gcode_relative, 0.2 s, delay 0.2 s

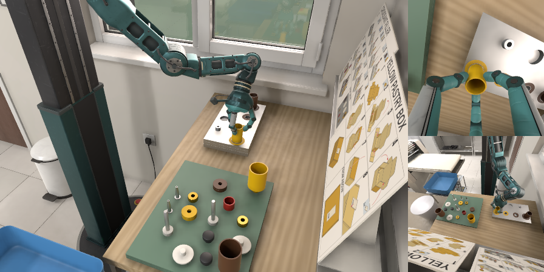R 481 196 103, 0 0 -100, 5 100 0, 34, tips 0 -25 152, 21 12 151, -22 13 152. Base. Camera 793 -720 810, -35 71 -61, 90 44 -1

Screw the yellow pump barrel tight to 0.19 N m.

G91 G1 X0.0 Y0.0 Z0.0 A0.5 B0.2 C15.3 S36.7
M100 (thumb) 0.0 -2.7 1.0
M100 (index) 3.2 2.1 1.1
M100 (middle) -3.0 1.5 1.0
